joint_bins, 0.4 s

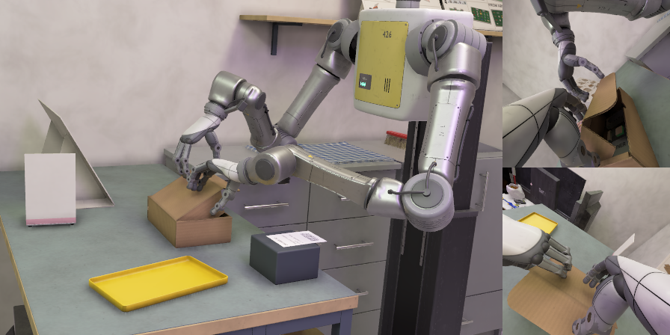R joints 24 15 -30 118 13 -102 41, 568 -107 157, -14 7 -99, 99 9 -13, 69, tips 12 9 134, 25 93 135, 6 94 135, -11 94 132. L joints 20 29 -44 111 42 -33 -19, 586 -3 112, 39 -39 -84, -29 81 -51, 69, tips 12 -8 134, 25 -93 136, 7 -94 135, -11 -94 132. Torso joints 861. Base. Camera 1051 1382 522, -38 -90 -22, -93 37 6

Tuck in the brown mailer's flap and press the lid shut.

116 131 122 130 118 148 126 170 128 128 128 128 128 128 128 128 128 128 128 128 128 128 128 128 129 128 128 165 128 128 128 128 128 128 128 128 128 128 128 128 128 128 128 128
